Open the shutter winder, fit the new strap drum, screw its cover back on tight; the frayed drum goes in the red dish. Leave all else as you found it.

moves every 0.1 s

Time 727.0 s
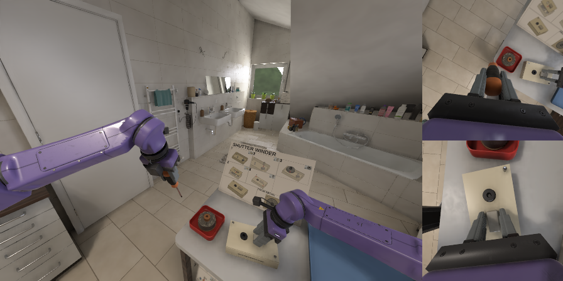C522 R543638340459591511527500596042e617578268 L466577351508592538598500479029e394550286

hold
hold
R500498499 L501500499500498499500
R504490498500501500500 L505501500498490496500
R507481497501504501494 L513502502495479493500
R504481496503516501500 L523505504491464488500
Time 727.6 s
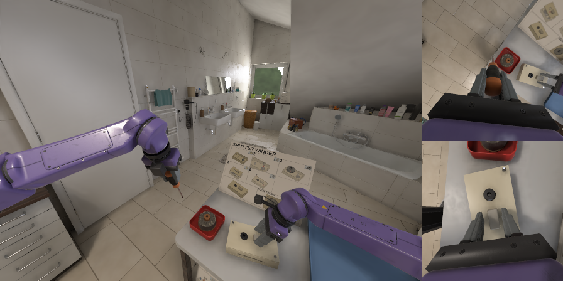C522 R545634339459590513529500596036e618577267 L468578351508593537600495492029e395550287

R498486496505529502489 L535507506487451485500
R492493496507540503500 L546511507485443484500
R490496497508545503494 L554513508484439486500
R489497496509547504500 L559516509483438488500
R489497495508548504494e496493504 L562518508484437490500
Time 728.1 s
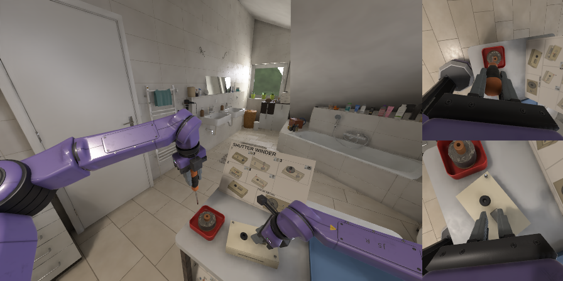C522 R542632338472587541576493565017e621574262 L488583354503598520572484568029e413545298

R489496494509548504500 L563520509484436492500
R490497494509549504494 L565521508486436495500
R491497494509549503500 L564521506488435497500
R492497493509549503496 L559521504490435498500
R492496492509549503500 L552520500494435498500
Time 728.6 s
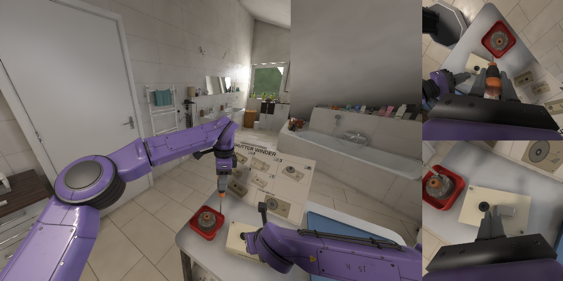C522 R538631335500580559599493510004e613570269 L510590357500600503498497600029e442548308

R492497491509548503495 L542517497497437498500
R493503492508545503500 L531513497499448499500
R496510495507539502500 L521509497500460499500
R500517500504527501500 L513505499500477500500
R503520504 L506502500500488500500
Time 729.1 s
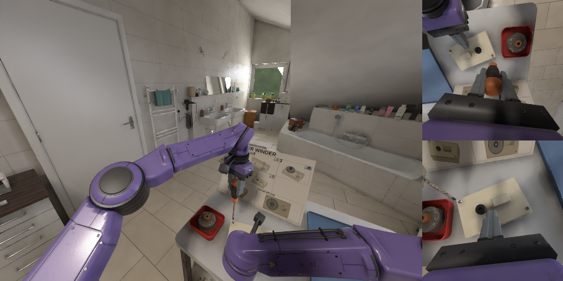C522 R536633333533574558587500450000e596566281 L524596356500600500434500575029e455553310

R503515504
R502509502500501500500 L500499500
hold
hold
hold
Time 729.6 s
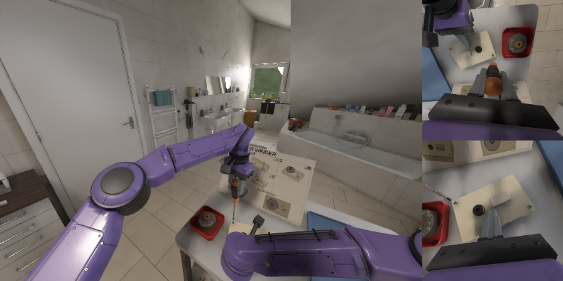C522 R537637334535574557586500448000e594568283 L524596357500600500432500574029e456553310

hold
R500501500
R500504499
R500506499
R500507499
hold
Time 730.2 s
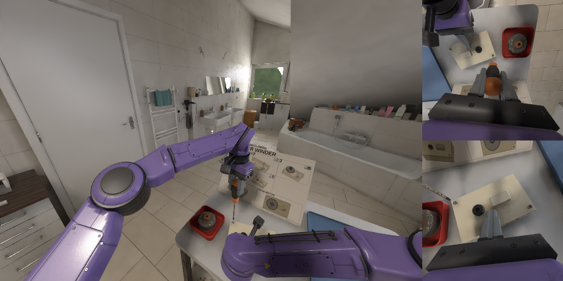C522 R537637335535574558586500448000e594568283 L524596357500600500432500574029e455553310

hold
R500507500
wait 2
L500503501500495500500
R500508500 L500506501500490500500
R500510500 L500510501500485500500
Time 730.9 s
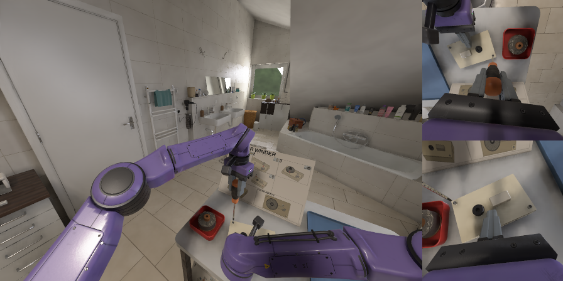C522 R537637335535573558586500448000e594568283 L524597357500600500428500569029e455553310

L500511501500484500500
L500512501
L500511502500498500500
L500508503499522500500
L500505502499548500500
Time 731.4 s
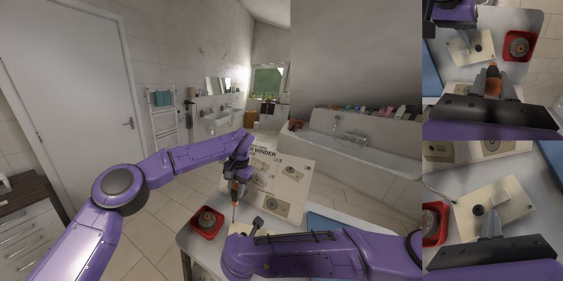C522 R537637335535573559586500448000e594569284 L524600357500600501423499564029e454555312

R500510500498500501500 L500505502499568500500
L500505502499576500500
L499505502499578500500
L499504502499579500500
L499504501500579500500
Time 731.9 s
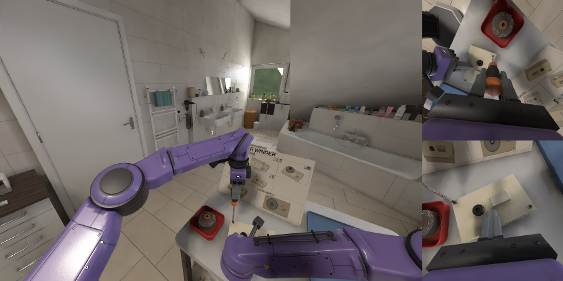C522 R537637335535573559586501448000e594569284 L524600357500600501512499599029e454554311

L499504501500579500500
L500504501500579501500
L500504503499579501500
L500504503499580501500
L499504503499579500500
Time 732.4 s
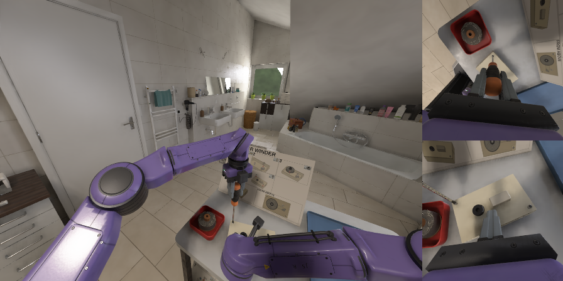C522 R537637335535573559586501448000e594569284 L523600357500600501597500523029e454554311

L500504503499579500500
L500504504499579500500
L500504504499579500500
L500504502500579500500
L501504502500579500500
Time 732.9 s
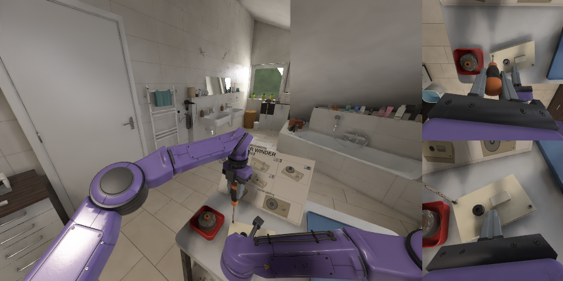C522 R537637335535573559586501448000e594569284 L523600357500600500565500424029e454553311

L501504502500580500500
L501504502500580500500
L501504503499579500500
L501504503499579500500
L501504503499579500500
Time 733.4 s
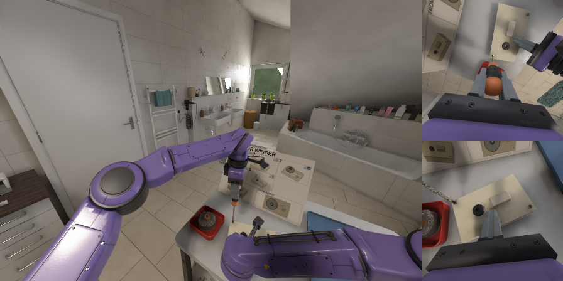C522 R537637335535573559586501448000e594569284 L524600357500600500462500408029e455553311

L501504501500579500500
L501504501500579500500
L501504501500579500500
L501504502499576500500
L501504502499555500500
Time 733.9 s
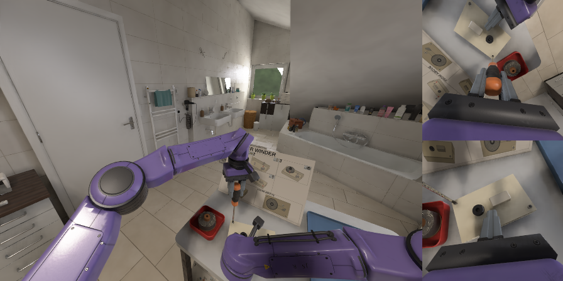C522 R537637335535573559586501448000e594569284 L524600357500600501402500481029e455552310

L501504502499531500500
hold
hold
L500504502
hold
L501502501500498500500
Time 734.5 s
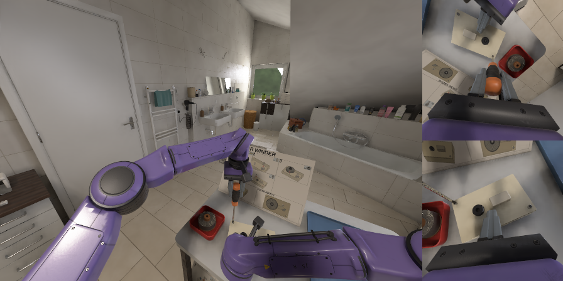C522 R537637335535573559586501448000e594569284 L524600357500600500400500508029e455552310

L500498501500493500500
L500497501500478500500
L500497503499456500500
L500498503499436500500
L501500502500425500500
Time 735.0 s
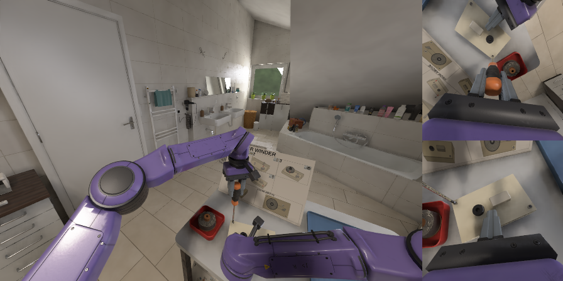C522 R537637335535573559586501448000e594568284 L524599357500600500402500479029e455552310

L500500502500422500500
L500501502500421500500
L499501503500420500500
L499501503500420500500
L499501502500420500500
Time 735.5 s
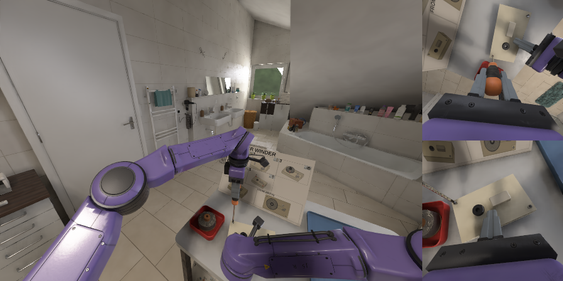C522 R537637335535573559586501448000e594568284 L524599357500600500485500401029e455553310

L499501502500420500500
L499501501500420500500
L500501501500420500500
L500501501500421500500
L500501501500421500500
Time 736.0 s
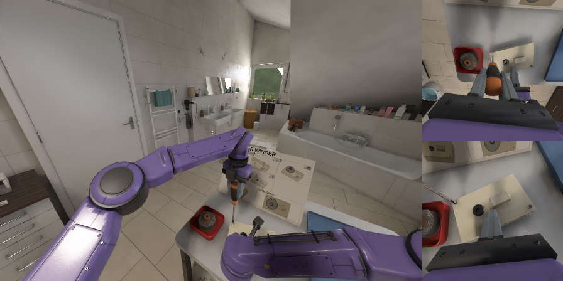C522 R537637335535573559586501448000e594568284 L523599357500600500583500444029e454553311

L500501501500420500500
L500501501500420500500
L500501501500420500500
L500501501500420500500
L500501501500420500500
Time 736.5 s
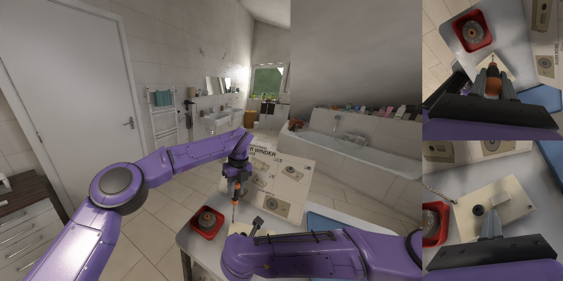C522 R537637335535573559586501448000e594568284 L523599357500600501587500550029e454554311

L501501501500420500500
L501501502499426500500
L501501502499436500500
L500503502499453500500
L500506501500472500500
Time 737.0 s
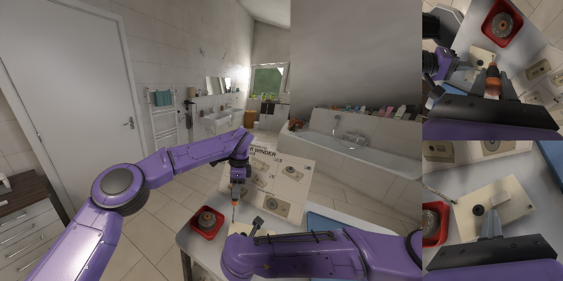C522 R537637335535573559586501448000e594568284 L524599357500600500513500599029e454555311

L500507501500501500500
L500505502500533500500
L499504502499559500500
L499503503499573500500
L499503503499578500500
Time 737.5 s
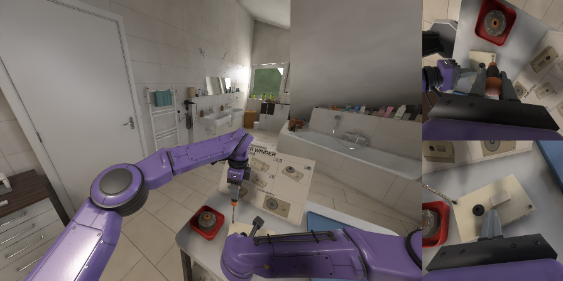C522 R537637335535573559586501448000e594569284 L523600357500600500545499589029e453555312

L500503501500579501500
L501503502500579501500
L501503502500579501500
L499503503499579500500
L500503503499580500500
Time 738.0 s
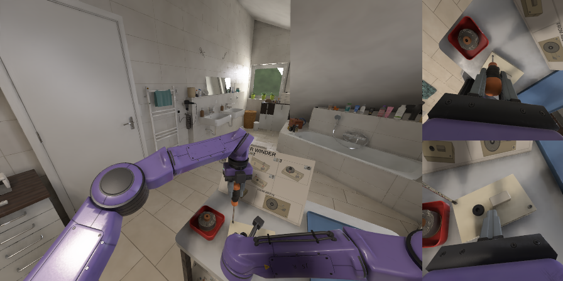C522 R537637335535573559586501448000e594569284 L523600357500600500600500501029e454554311

L500503503499580500500
L500503502500580500500
L500503502500580500500
L500503502500580500500
L501503503499579500500
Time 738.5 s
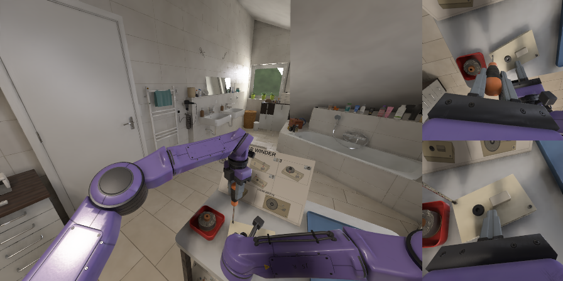C522 R537637335535573559586501448000e594569284 L523600357500600501555500416029e454553311

L501503503499579500500
L501503503499579500500
L501503501500580500500
L501503501500580500500
L501503501500580500500
